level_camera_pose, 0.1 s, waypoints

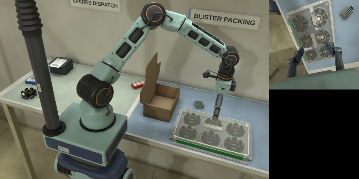R 387 744 917, 0 100 -1, 36 1 93, 90. Base. Camera 897, 0 56 83, 100 -1 0
R597686479500600499536501593090 B500500500

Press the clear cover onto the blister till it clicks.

R597682479499600499536501593090
